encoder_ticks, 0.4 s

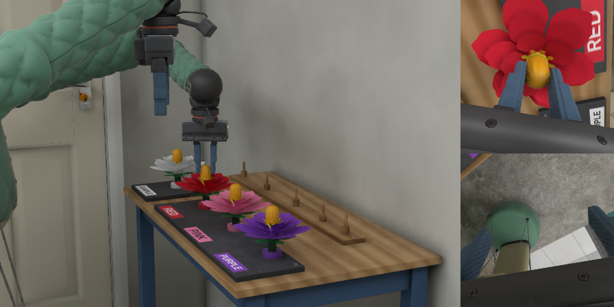R joints 115 72 -85 124 -67 109 -123, 547 -372 362, 0 0 -100, 0 -100 0, 110. L joints 103 49 -103 124 95 -82 -24, 627 160 115, 0 0 -100, -99 13 0, 26. Torso joints 541. Camera 612 -1720 565, 4 98 -21, 100 -4 -1
3361,2864,1077,3464,1291,3283,648,110,3222,2607,873,3459,3132,1113,1776,26,541

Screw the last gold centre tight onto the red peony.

3360,2864,1076,3465,1290,3282,648,110,3210,2609,884,3461,3120,1105,1193,17,542
